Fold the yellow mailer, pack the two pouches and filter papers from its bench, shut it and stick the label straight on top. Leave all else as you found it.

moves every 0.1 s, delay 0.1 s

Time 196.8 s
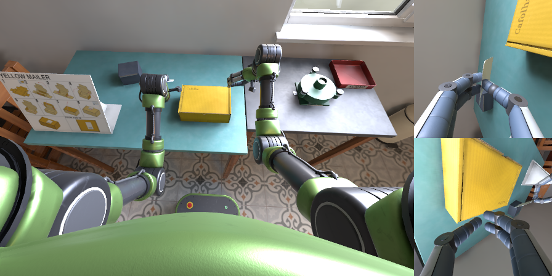C565 R529652395432570519427436476003t500489646i512509646m488509647e554634300 L453648393495543590501590457000t500505645i512493647m488492646e447650275

L566498477500505499500
L566498477500505499500
L566498477501505499500
L566499478501505500500
L560502479501505500500
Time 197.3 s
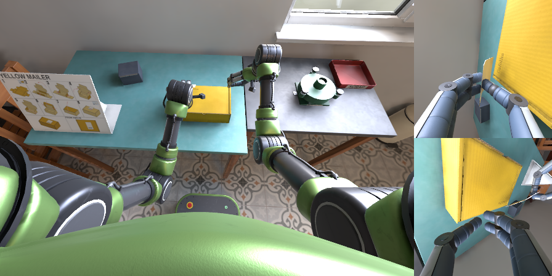C565 R529652395432570519427436476003t500489646i512509646m488509647e553634300 L483648383501543590499590457000t500505645i512493647m488492646e452650271

R497500499 L553505482500505499500
R485503501 L537513487
R470506503 L523519491
R459509504 L510525493
R457510504 L503528493499501500500
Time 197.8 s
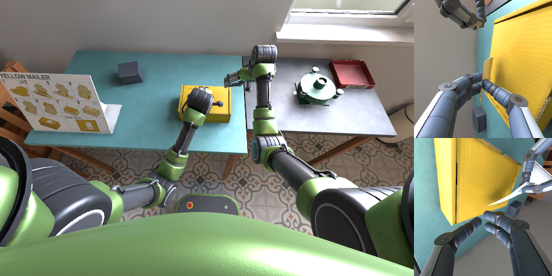C565 R519655396431570519427435476003t500489646i512509646m488509647e550634300 L496655379505543590498590457000t500505645i512493647m488492646e454651268

R468507503 L500528492495501500500
R482503501 L500526490492500500500
L500519492492500500500
hold
hold
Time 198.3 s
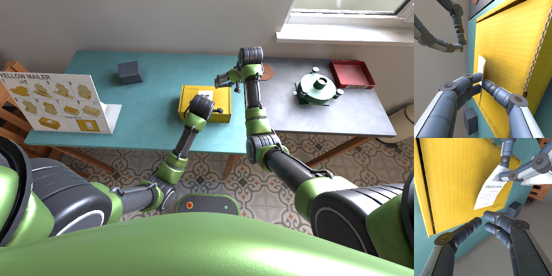C565 R513656397432570519427436477003t500489646i512509646m488509647e547633301 L496663376505550587498587450000t500505645i512493647m488492646e453651267

hold
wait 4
L499500499
hold
hold
R481505500500499500500
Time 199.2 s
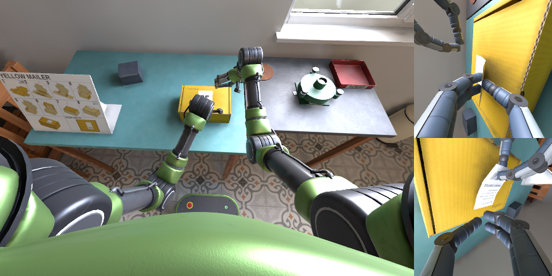C565 R513656397431570519427436476003t500489646i512509646m488509647e547633301 L496664376505550586498586450000t500505645i512493647m488492646e453651267

R464511501
R451516501501499499500
R452518501 Lt500492497i500512494
R465519500
R480520500
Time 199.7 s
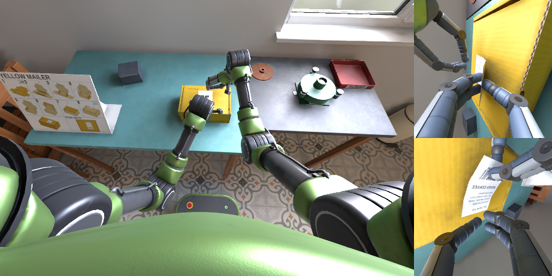C565 R499661398432571518427436475003t500489646i512509646m488509647e541632301 L496664376505550586498586450000t500505645i512493647m488492646e454651267

R492520499
R498520499
R500514499
hold
Rt500493502
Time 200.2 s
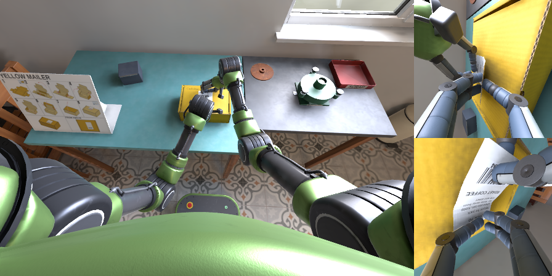C565 R496668398432571519427436475000t500496643i512509646m488509647e540633301 L496664376505550586498586450000t500505645i512493646m488493646e453651267

Rt500491503
Rt500489504
Rt500487505
R500504498t500486506 Lt500496498i500506497m500505497
Rt500485506 Lt500499500i500501500m500501500
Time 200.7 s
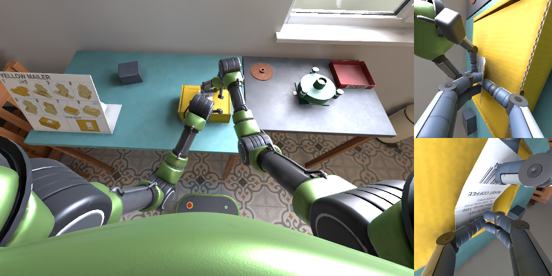C565 R496668399432571519427436475000t500496642i512509646m488509647e540632301 L496664377505550586498586450000t500505645i512493646m488493646e454651267

Rt500484506 Lt500502500i500498500m500498500
Rt500483506 Lt500503500i500497500m500497500
Rt500482506 Lt500504500i500496500m500496500
Rt500480506 Lt500510500i500492500m500492500
Rt500479507 Lt500512500
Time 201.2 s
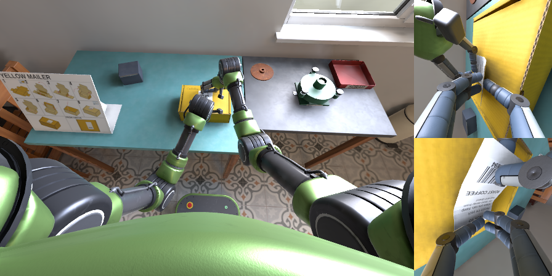C565 R496668399432570519427436475000t500494643i512509646m488509647e540632301 L496664377505550586498587450005t500510645i512488647m488488646e454651267

Rt500479507 Lt500512500
Rt500478507 Lt500509500i500497500m500497501
Rt500477506
Rt500477506
Rt500476506 Lt500500499
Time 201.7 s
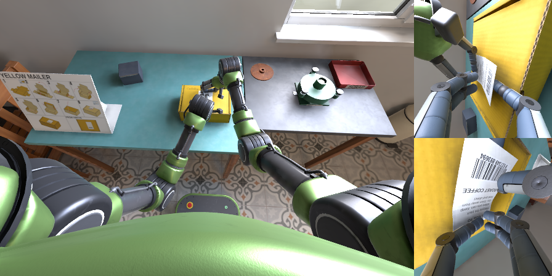C565 R496667399432570519427436475000t500493644i512509646m488509647e540632301 L496664377505550586498587450023t500523646i512483647m488483647e454651268

Lt500498500
Rt500475506 Lt500497500
Rt500474506 Lt500497500
Rt500474506 Lt500497500
Rt500473506 Lt500497500
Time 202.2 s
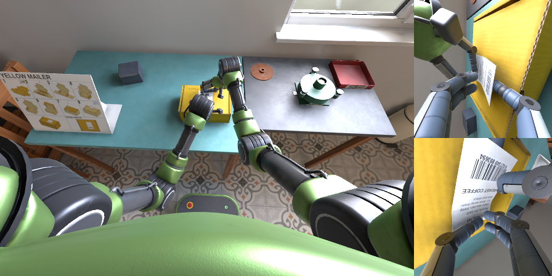C565 R496667399432570519427436475001t500491645i512509646m488509647e540632301 L496663377505550586498587450021t500521645i512483647m488482647e454651268

Lt500497500
Rt500473506
Rt500473506 L501501501t500498500
Rt500472506
hold
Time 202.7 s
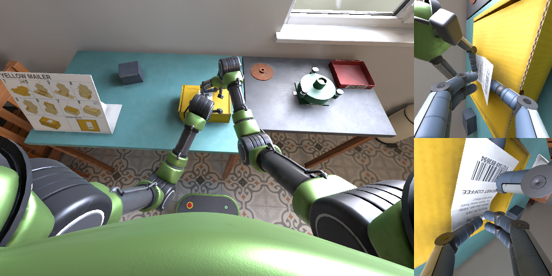C565 R495667399432570519427436475001t500491645i512509646m488509647e540632302 L496664377505550586498587450018t500518645i512483647m488482647e454651268

Rt500471506
hold
Rt500471506 Lt500501500
L500500499
Rt500470506 L500500494
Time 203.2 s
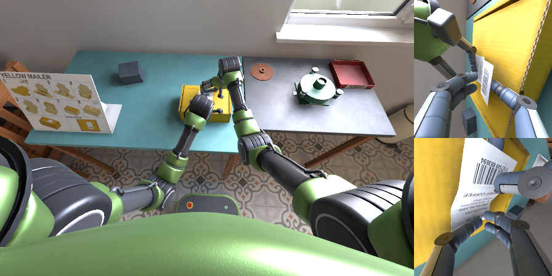C565 R495667399432570519427436475002t500490645i512509646m488509647e540632302 L496664377505550586498587450018t500518645i512483647m488482647e454651268

L499500487
L497499477
Rt500469506 L493497466
R501509498 L483493455
R500508497t500470506 L472490452
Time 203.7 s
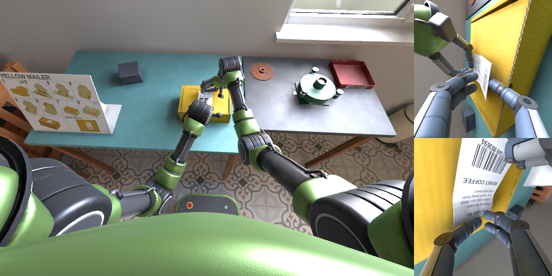C565 R496666399432570520427436475005t500488646i512509646m488509647e540632301 L492663366505550586498587450018t500518646i512483647m488482647e450653260

R500507497 L457487460
R501506498 L446485470
R501504498t500473505 L438483478
R501502498t500474505 L436482481
R502499497t500476504 L438482482
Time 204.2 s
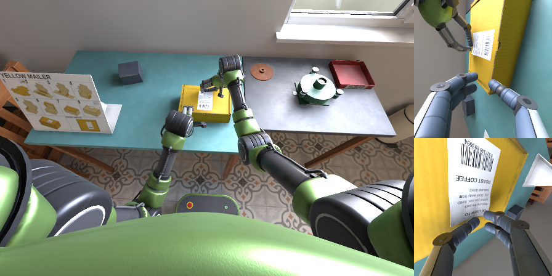C565 R495665399431570519427436475009t500483648i512509646m488509647e540632302 L470656354506550586498586450018t500518645i512483647m488482647e442654245

R502496496 L445483484
R503489492t500481503 L461488488
R502484488t500485502 L477493493
R502486488t500492501
Rt500501500
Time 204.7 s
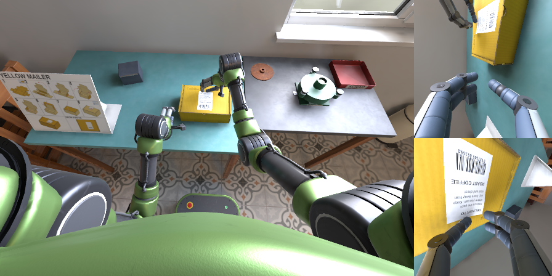C565 R496660395432571519427436475025t500467651i512509646m488509647e540633299 L457652350505550586498586450018t500518645i512483647m488482647e441653237

Rt500516497 L500499498
Rt500520495
Rt500517495
Rt500510497
hold
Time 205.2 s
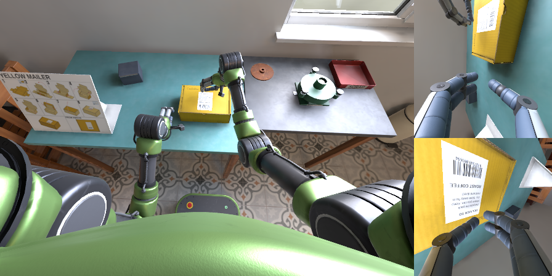C565 R496660395432571519427436475004t500488646i512509646m488509647e540633299 L457652350505550586498586450018t500518645i512483647m488482647e441653237

hold
L500500498
hold
hold
hold
R499505486
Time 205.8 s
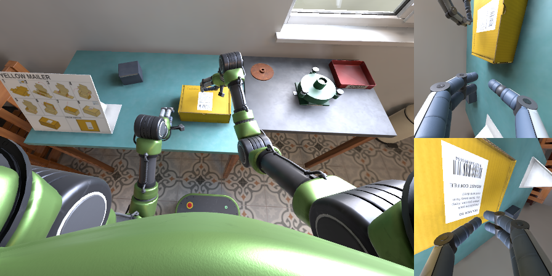C565 R496660395432571519427436475003t500489646i512509646m488509647e540633299 L457653350505550586498586450018t500518645i512483647m488482647e441653237

R499511474500501500500
R498516468
R498516473
R499516481
R499515490
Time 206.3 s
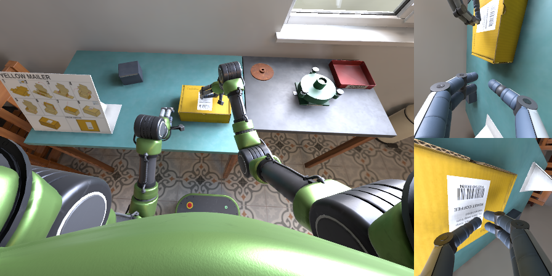C565 R495665386432571519427436476003t500489646i512509646m488509647e541640291 L457652350505550586498586450018t500518645i512483647m488482647e441653237

R500510502
R501505513
R502502520
R502500524t500496502
R502500525t500494502
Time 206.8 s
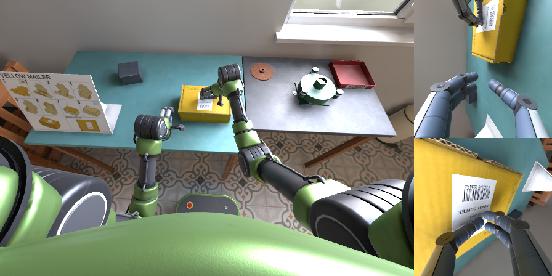C565 R495668391432571519427436476000t500493644i512509646m488509647e541638294 L457653350505550586498586450018t500518645i512483647m488482647e441653237

R502499522
R501500507t500492502
R500501489t500492503
R499502475t500492503
R499503467t500492503
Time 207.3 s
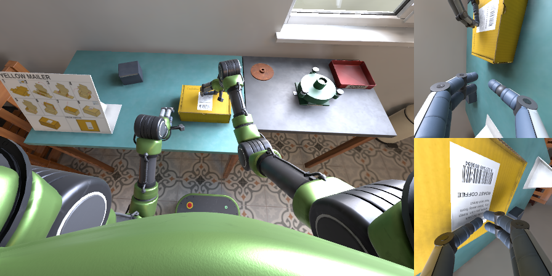C565 R495667392432571520427436476002t500491645i512509646m488509647e541637295 L457653350505550586498586450018t500518645i512483647m488482647e441653237

R499504465
R498504464t500492503
R498504464
R498503465
R498498469t500492503
